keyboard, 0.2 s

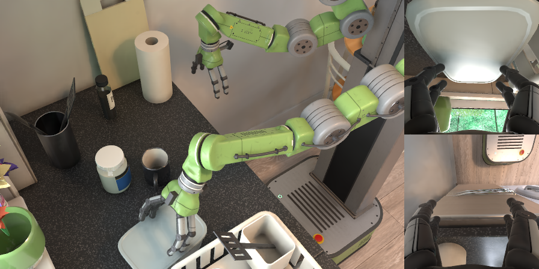R 22 1029 1090, 0 100 0, 55 0 -83, 126, tips 18 -74 147, 18 74 147, -18 74 147, -18 -74 147. L -102 956 477, -46 81 -37, 64 1 -77, 102, tips 18 60 146, 18 -58 146, -18 -58 147, -18 58 147. Camera 1056, 0 77 63, 100 0 0

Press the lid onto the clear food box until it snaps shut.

L> d1 f2 w1 x3
